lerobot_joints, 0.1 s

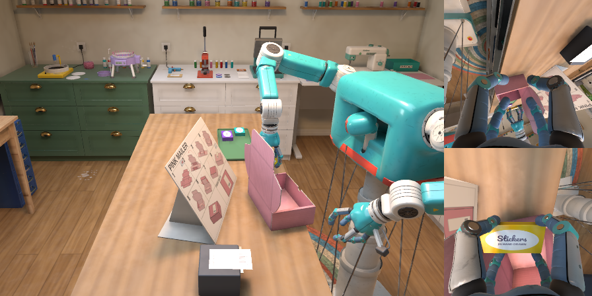R joints 102 45 -103 108 101 -64 -46, 413 -132 128, 0 -1 -100, -54 84 -1, 76, tips 0 -46 123, 45 0 123, 0 43 123, -43 0 123. L joints 20 97 -34 124 112 -38 -112, 385 330 148, 32 -56 -77, 73 66 -17, 44, tips 0 29 123, 29 0 123, 0 -29 123, -29 0 123. Torso joints 502. Base. Camera 907 1010 773, -24 -87 -43, -97 26 1
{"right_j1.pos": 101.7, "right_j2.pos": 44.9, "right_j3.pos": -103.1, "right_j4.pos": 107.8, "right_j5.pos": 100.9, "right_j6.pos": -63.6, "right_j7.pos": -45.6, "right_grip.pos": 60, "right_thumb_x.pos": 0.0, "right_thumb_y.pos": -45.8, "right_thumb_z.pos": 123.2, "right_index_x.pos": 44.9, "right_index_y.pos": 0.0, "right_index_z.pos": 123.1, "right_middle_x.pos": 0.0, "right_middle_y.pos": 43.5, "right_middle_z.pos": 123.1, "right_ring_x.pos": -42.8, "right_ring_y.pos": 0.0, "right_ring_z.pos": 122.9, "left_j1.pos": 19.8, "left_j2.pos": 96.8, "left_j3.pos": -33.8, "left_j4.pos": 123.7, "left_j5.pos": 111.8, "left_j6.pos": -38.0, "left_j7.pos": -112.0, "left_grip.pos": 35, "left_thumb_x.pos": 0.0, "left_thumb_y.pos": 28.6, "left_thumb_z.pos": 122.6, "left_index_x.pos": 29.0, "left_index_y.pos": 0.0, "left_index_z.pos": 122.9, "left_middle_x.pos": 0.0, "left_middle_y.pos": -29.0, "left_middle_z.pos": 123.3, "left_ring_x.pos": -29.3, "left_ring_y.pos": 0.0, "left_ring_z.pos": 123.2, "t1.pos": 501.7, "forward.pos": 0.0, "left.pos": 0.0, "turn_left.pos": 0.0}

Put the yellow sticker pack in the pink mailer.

{"right_j1.pos": 102.5, "right_j2.pos": 35.5, "right_j3.pos": -100.8, "right_j4.pos": 101.4, "right_j5.pos": 102.9, "right_j6.pos": -64.7, "right_j7.pos": -46.8, "right_grip.pos": 48, "right_thumb_x.pos": 0.0, "right_thumb_y.pos": -27.9, "right_thumb_z.pos": 120.3, "right_index_x.pos": 16.6, "right_index_y.pos": 0.0, "right_index_z.pos": 116.4, "right_middle_x.pos": 2.0, "right_middle_y.pos": 15.5, "right_middle_z.pos": 116.1, "right_ring_x.pos": -16.1, "right_ring_y.pos": 0.0, "right_ring_z.pos": 116.9, "left_j1.pos": 19.8, "left_j2.pos": 96.8, "left_j3.pos": -33.8, "left_j4.pos": 123.7, "left_j5.pos": 111.9, "left_j6.pos": -38.0, "left_j7.pos": -112.0, "left_grip.pos": 35, "left_thumb_x.pos": 0.0, "left_thumb_y.pos": 28.9, "left_thumb_z.pos": 122.5, "left_index_x.pos": 30.0, "left_index_y.pos": 0.0, "left_index_z.pos": 122.8, "left_middle_x.pos": 0.0, "left_middle_y.pos": -29.0, "left_middle_z.pos": 123.4, "left_ring_x.pos": -29.9, "left_ring_y.pos": 0.0, "left_ring_z.pos": 123.0, "t1.pos": 501.9, "forward.pos": 0.0, "left.pos": 0.0, "turn_left.pos": 0.0}
